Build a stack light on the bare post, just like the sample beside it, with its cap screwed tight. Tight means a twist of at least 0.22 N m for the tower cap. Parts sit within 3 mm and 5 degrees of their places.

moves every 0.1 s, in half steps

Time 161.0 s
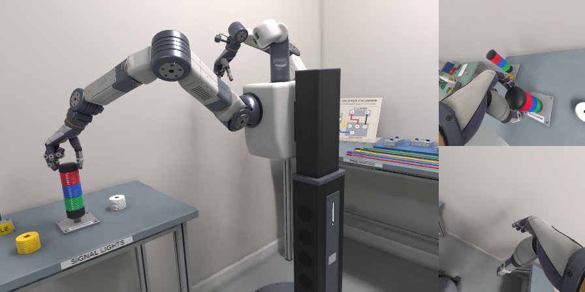C512 R504502623500600500436500577096t515488623i521606624m504606625r487607622l472604602e585478649 L377561485500600500600500496063t515492625i524414625m507414626r490460565l479461559e472484451

L500500500500408500500
L499500502500400500500
L498500499500390500500e444482573
L498500499502386501500e436506561
L501502498500380500500
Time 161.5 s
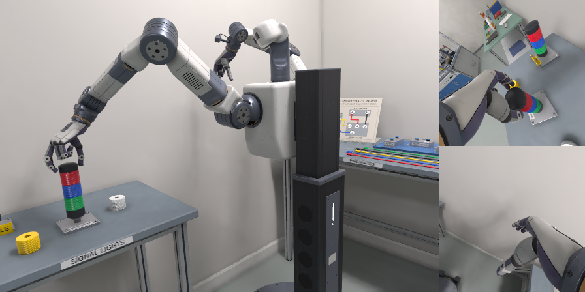C512 R504502623500600500436500577096t515488623i521606624m504606625r487607622l472604602e585478649 L377561485500600500566500575063t515492625i524414625m507414626r490460566l478461559e460475471

L501502498500382500500
L502502501500382500500e431530574
L502502501501380498500
L502500501503382499500e436546565
L503500499503382499500
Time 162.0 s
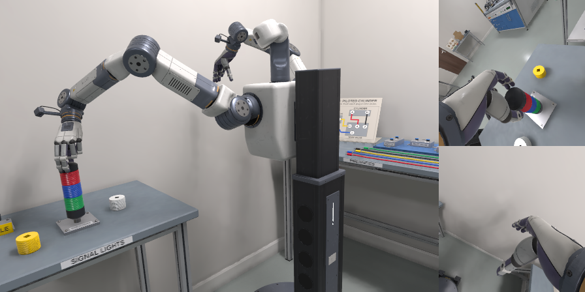C512 R504502623500600500436500577096t515488623i521606624m504606625r487607622l472604602e585478649 L377561485500600499470501595063t515492625i524414625m507414626r490460566l478461559e444483488

L502500501503384499500e446564546
L502502501503384499500
L499500502502404501500
L500500500500430500500
L501500498500462500500
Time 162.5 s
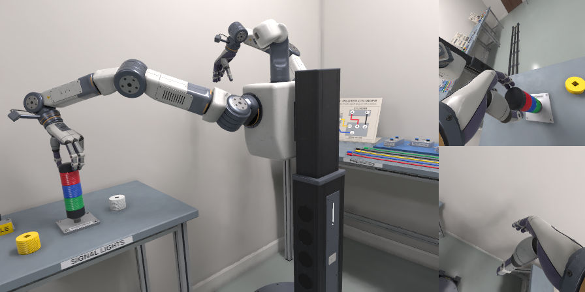C512 R503502623500600500436500577096t515488623i521606624m504606625r487607622l472604602e585478649 L377561485500600499408500538063t515492625i524414625m507414626r490460566l478461559e433498495

L501500498
L500498500502496501500
hold
hold
L500500500500504500500t500496500i500505500m500505500
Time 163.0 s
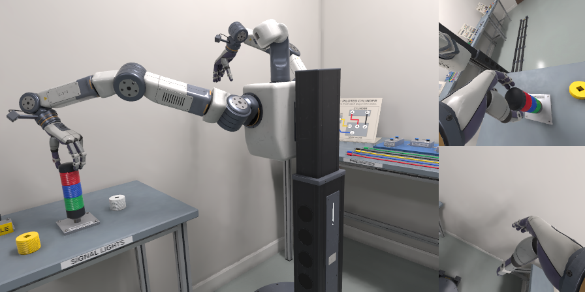C512 R504502623500600500436500577096t515488623i521606624m504606625r487607622l472604602e585478649 L377561485500600500405500531063t515492625i524414625m507414626r490460566l478461559e433500494

L500500500500506500500
L500500500500506500500t500496500i500505500m500506500
L500500500500506500500t500496500i500505500m500506500
L500500500500508500500t500501500i500505500m500506500
L500500500500508500500i500505500m500501500
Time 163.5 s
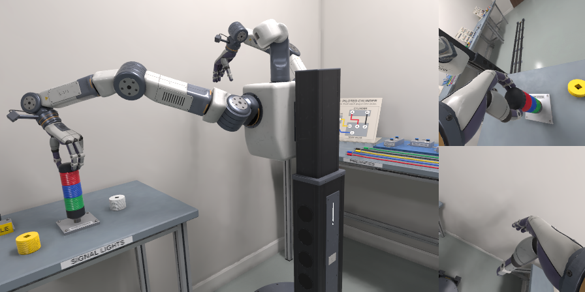C512 R504502623500600500436500577096t515488623i521606624m504606625r487607622l472604602e585478649 L377561485500600500407500536052t515489625i524422625m507422626r490460566l478461559e433499494

L500500500500510500500t500498500i499501500m500502499
L498500499500516500500t500490499i499504499m500505498r500500499l500500499
L498500499500528500500t501483498i499507499m499508498r500500497l501500497
L500500500500544500500t501482498i499509499m499509498e514464501
L500500500500572500500t501482498i499510499m500511498r500500497l501499497
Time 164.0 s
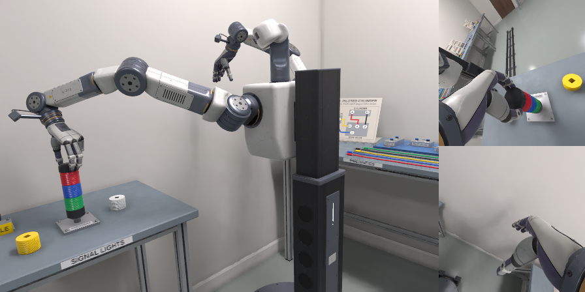C512 R504502623500600500436500577096t515488623i521606624m504606625r487607622l472604602e585478649 L377561485500600500416500554049t515487624i523423625m506423625r490460563l479461557e435495494

L500498500500596500500r500500497
L500498500500610500500l500500498
L498498499500610500500t500482497r500500497l500500498e556438462
L498498499500612500500
L500498500499610502500t499482497r500499497l500499498
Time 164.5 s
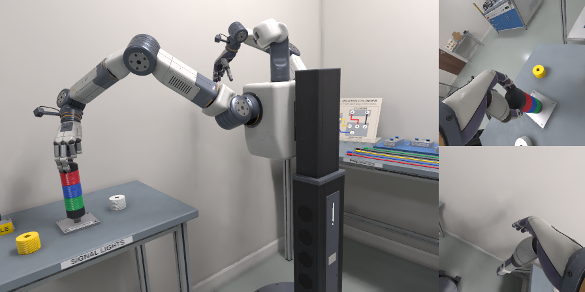C512 R504502623500600500436500577096t515488623i521606624m504606625r487607622l472604602e585478650 L377561485501600500491500600049t516488624i523424625m506424626r490460559l479460554e447480486

L499498502499612502500e567466434
L500498500500610500500
L502498501500610500500r500499499l500499499e566488425
L502498501502610501500
L502498501502610501500
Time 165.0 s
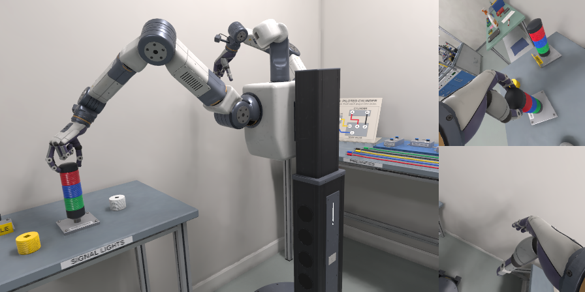C512 R503502623500600500436500577096t515488623i521606624m504606625r487607622l472604602e585478649 L376561485500600500577500563048t515487624i524424626m506424626r490459557l478459552e463475467

L502498501500604500500r499499499e553532420
L503498499500596500500
L503498499500586500500
L503498499502578501500
L501498496503578499500
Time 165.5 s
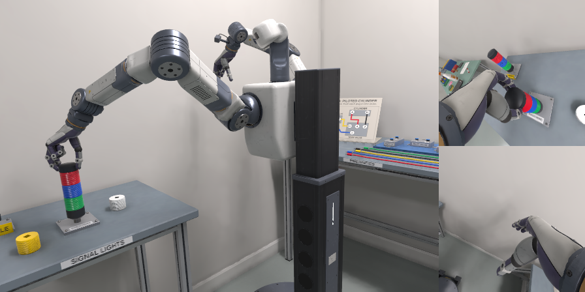C512 R503502623500600500436500577096t515488623i521606624m504606625r487607622l472604602e585478649 L376562486500600499599500487048t515487624i524423626m506423626r490458556l478459551e472488448

L501498496501578498500
L501498498501582498500
L503498499501588498500
L503498497501592498500
L501498496501576498500
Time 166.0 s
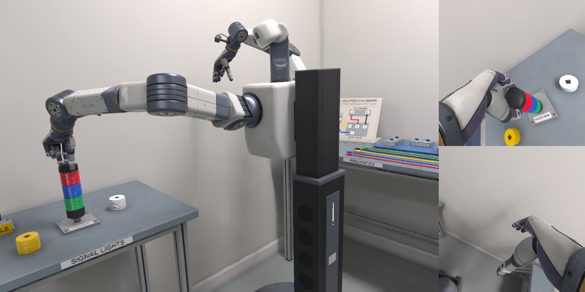C512 R503502623500600500436500577096t515488623i521606624m504606625r487607622l472604602e585478649 L377562486499600500565500424048t515487624i524423626m506423626r490458556l478459551e468512440

L501498496501556498500
L501498496501530498500
Lt498483498i500510498r500499499
hold
hold
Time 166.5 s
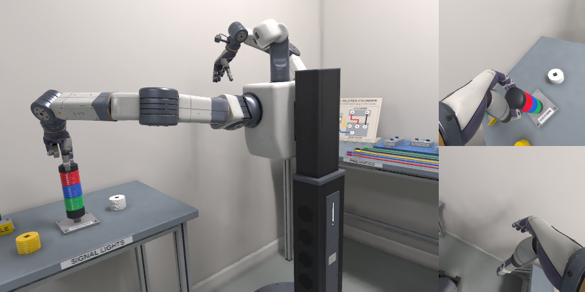C512 R504502623500600500436500577096t515488623i521606624m504606625r487607622l472604602e585478649 L377562486499600500542500409048t515487624i524424625m507423626r490457556l478458551e463517442

L501498496501496498500t499491499i499505499m500505498
L501498496501494498500t501500500i499500500m499500500r500501500
L501498496501486498500t501502500i499497500m500498500
L499498497501474498500t501504500i500496500m500497500
L499500497501444498500t500507500i500491500m500491500r500501502l500501501
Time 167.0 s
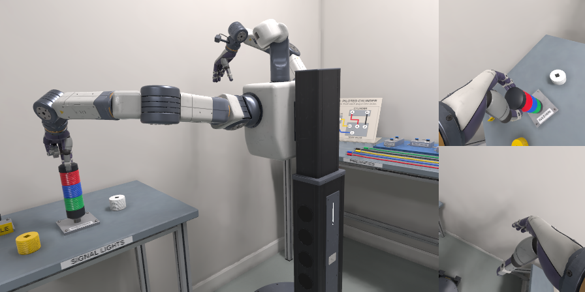C512 R504502623500600500436500577096t515488623i521606624m504606625r487607622l472604602e585478649 L377561486499600500550500414054t515489624i524420625m507420626r490458556l478458551e464515441

L501500498501416498500t500504500m500492499r500501504l500501504e546430492
L503500499500406500500t500501500i500496500m500496499l500501503
L502498501500412500500r500501506l501501505
L499498502500418500500i500501500l501501504
L499500502500420500500r500500504l501501504
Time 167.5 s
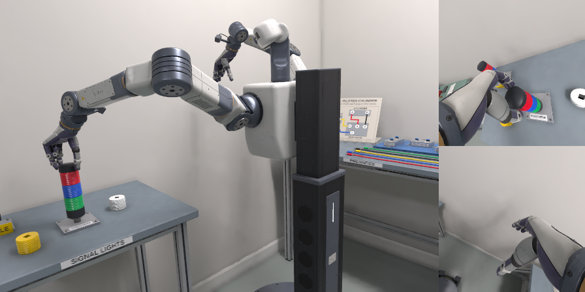C512 R504502623500600500436500577096t515488623i521606624m504606625r487607622l472604602e585478649 L377561485501600500595499469064t515493624i524414625m507414625r490460563l479461557e472494444

L499500502502418501500r500500502l500500502
L499500502502418501500r500500502
L500500500502410501500
L500500500500400500500
L498500499500392500500
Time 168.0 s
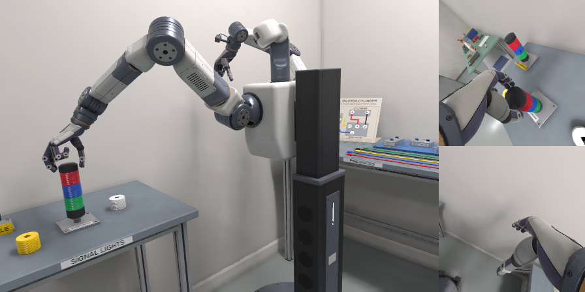C512 R504502623500600500436500577096t515488623i521606624m504606625r487607622l472604602e585478649 L377561485500600500590500544064t515492624i524414625m507414625r490460566l478461559e466475464

L498500499500386500500e437504563
L500500500500382500500
L501502498500382500500
L501502498500380500500
L502502501501380498500e431542568
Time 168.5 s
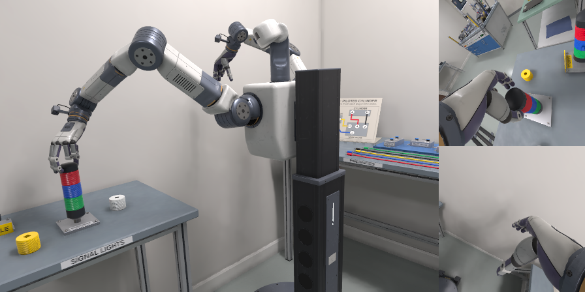C512 R504502623500600500436500577096t515488623i521606624m504606625r487607622l472604602e585478649 L377561485499600499511501599064t515492624i524414625m507414625r490460566l478461559e450479481

L502500501503382499500e436546565
L502500501503382499500e442552561
L502500501503382499500
L500500500503384499500
L500502500502402501500
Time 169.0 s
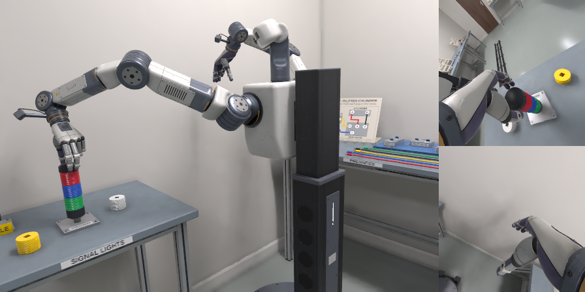C512 R504502623500600500436500577096t515488623i521606624m504606625r487607622l472604602e585478649 L377561485500600500421500561064t515492624i524414625m507414625r490460566l478461559e436493494

L500502500502430501500
L502498501502462501500
hold
L500498500
L498500499500500500500
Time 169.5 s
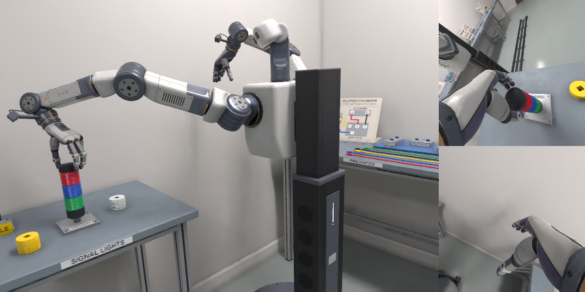C512 R504502623500600500436500577096t515488623i521606624m504606625r487607622l472604602e585478649 L377561485500600500405500532064t515492624i524414625m507414625r490460566l478461559e433500494

hold
hold
L500500500500504500500t500495500i500505500m500505500
L502500501500506500500
L502500501500506500500t500495500i500505500m500505500
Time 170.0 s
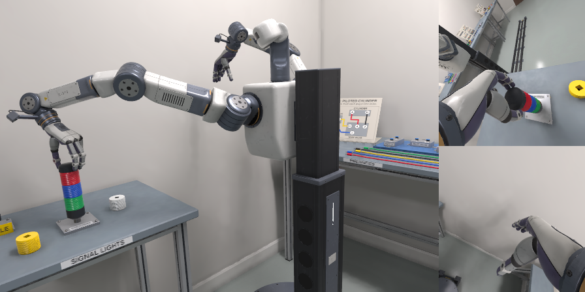C512 R504502623500600500436500577096t515488623i521606624m504606625r487607622l472604602e585478649 L377561485500600500406500533056t515489624i524418625m507417625r490460566l478461559e433499494

L500500500500506500500t500496500i500505500m500505500
L500500500500506500500t500501500i500505500m500505500
L500500500500508500500i500505500m500505500
L500500500500510500500t500499500i500501500m499500500
L500500500500516500500t500490499i499502499m500502499r500500499l501500499
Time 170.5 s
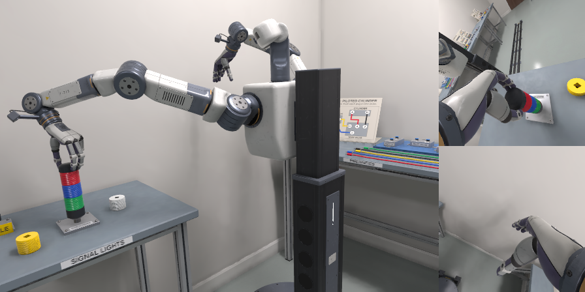C512 R504502623500600500436500577096t515488623i521606624m504606625r487607622l472604602e585478649 L377561485500600500408500539052t516490624i524423626m506422625r490460566l478461559e433498494

L498500499500528500500t500483498i499505499m500505499r500500497l501500497e509478505
L500500500500546500500t500481498i499508499m500507499
L500498500500572500500t500483498m500507498r500500497l501500497
L501498498500596500500t500482498i499510499m500509498r500500497
L501498498500608500500l500500498e549434472
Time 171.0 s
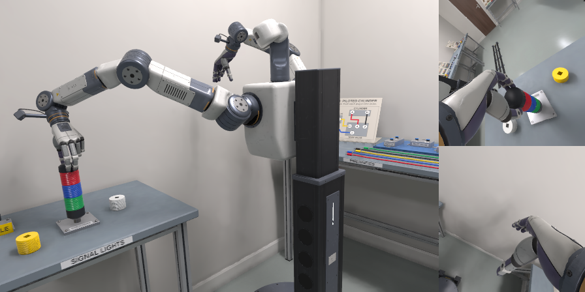C512 R504502623500600500436500577096t515488623i521606624m504606625r487607622l472604602e585478649 L377562485500600500437500578048t516486624i524423625m506423625r490460562l479461555e438489492

L501498498500612500500r500500497l500500498
L500498500497610501500
L500498500499612502500t500481497r500499497l500499498e562454440
L500498500500612500500
L501498498500612500500
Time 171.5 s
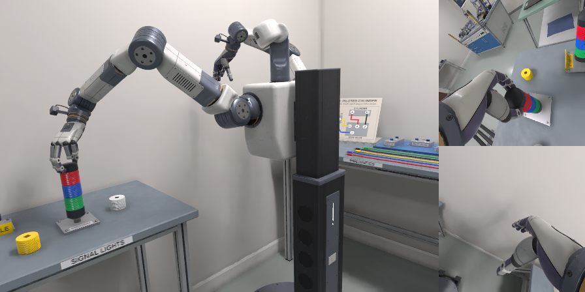C512 R504502623500600500436500577096t515488623i521606624m504606625r487607622l472604602e585478649 L377562485500600500529499596048t516487624i524424625m506423625r490460558l479460553e453476479

L501498498499612502500r500499499l500499499e569488422
L503498499499612502500
L503498499500608500500
L501498498500606500500r499499499l500499499e553530418
L501498498499598502500
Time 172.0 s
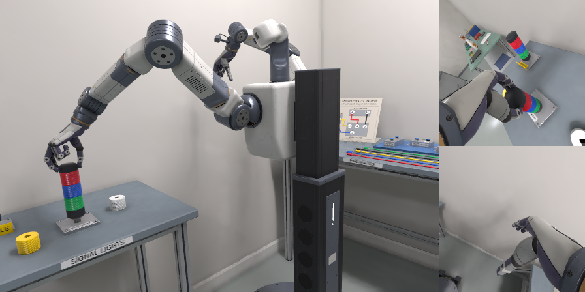C512 R503502623500600500436500577096t515488623i521606624m504606625r487607622l472604602e585478649 L377562485501600500595499531048t516486624i524423626m506423625r490458557l478458551e468478459

L501498498499586502500
L501498498500578500500
L500498496503578499500
L500498496503580499500
L501498498500582500500
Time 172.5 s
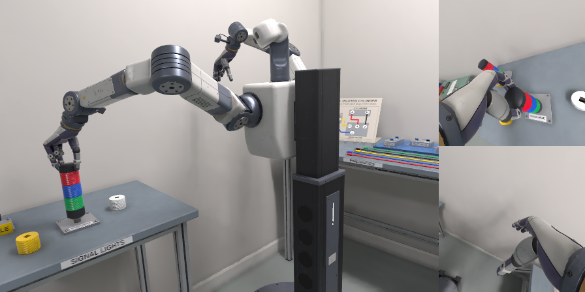C512 R504502623500600500436500577096t515488623i521606624m504606625r487607622l472604602e585478650 L377562486500600500592500460048t516486624i524423626m506422625r490458556l478458551e472498442

L501498498500588500500t498483498r500499499
L501498498500590500500
L501498498503576499500
L499498497503556499500
L499498497501532498500
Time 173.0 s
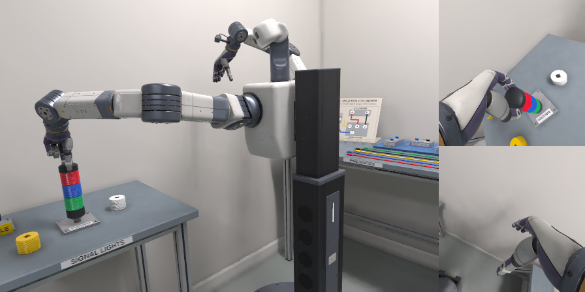C512 R504502623500600500436500577096t515488623i521606624m504606625r487607622l472604602e585478650 L377562486500600500547500412048t515486625i524423626m506422625r490457556l478458551e464516441

hold
hold
hold
L499498497500496500500t499491499i500505499m500505499
L499498497500492500500t500501500i500501500m500501500
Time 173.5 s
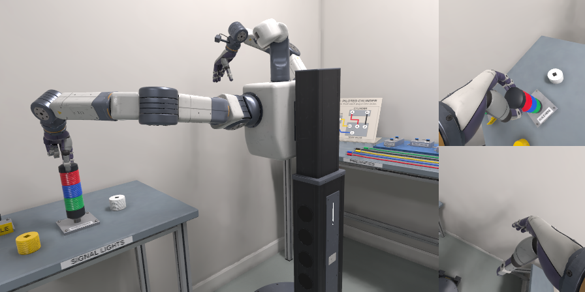C512 R504502623500600500436500577096t515488623i521606624m504606625r487607622l472604602e585478649 L377562486500600499543500410049t515487625i524423625m506422625r490457556l478458551e463516442

L499498497500486500500t500502500i500498500m500498500
L499500497503474499500t500504500i499496500m500496500
L499500497503446499500t500506500i499491500m500492500r500501502l500501501
L501500498500418500500t500504500r500502506l501503503
L503498499500408500500i500496500m500497500r500501504l501502506e543408506
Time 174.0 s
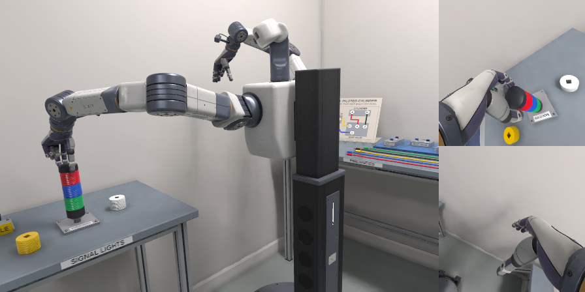C512 R503502623500600500436500577096t515488623i521606624m504606625r487607622l472604602e585478649 L377562485500600500577500437064t515493625i523414626m506414626r490459559l478460553e469510440

L502498501500412500500l501502505
L499498502500416500500t500499500r500501505l500500502
L499500504500418500500r500501505l500500502
L499500502501420503500
L500500500501418503500r500500502e478418579
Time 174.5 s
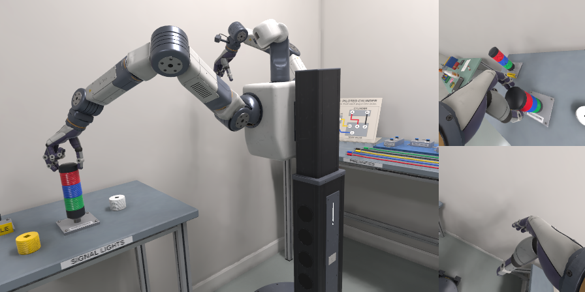C512 R504502623500600500436500577096t515488623i521606624m504606625r487607622l472604602e585478649 L377562485500600499600500503063t515492625i524414626m506414626r490460565l478461558e471483452

L500500500502408501500l500500502
L500500500503398499500
L498500499500390500500l501500501
L498500499500386500500e436506565
L500502500500382500500
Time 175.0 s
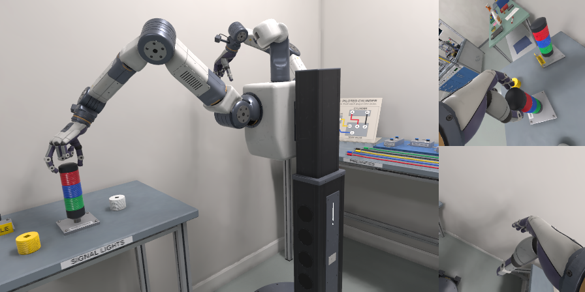C512 R504502623500600500436500577096t515488623i521606624m504606625r487607622l472604602e585478649 L377561485500600500559500581063t515492625i524414626m506414626r490460566l479461559e460474471

L501502498500380500500
L501500498501382498500
L502500501503382499500e432540566
L502502501503380499500e435544567
L502502501501380498500
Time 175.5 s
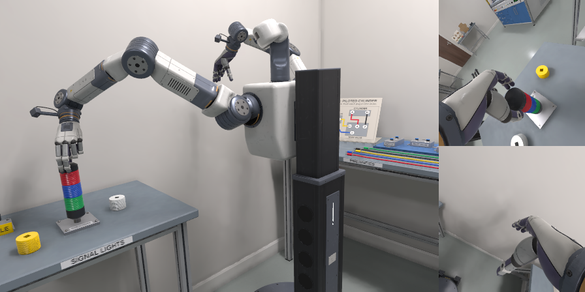C512 R504502623500600500436500577096t515488623i521606624m504606625r487607622l472604602e585478649 L377561485499600499461500592063t515492625i524414626m506414626r490460566l479461559e444483488

L502502501503382499500e445564547
L502500501503384499500
L499498502502402501500
L500500500500430500500
L501500498500462500500
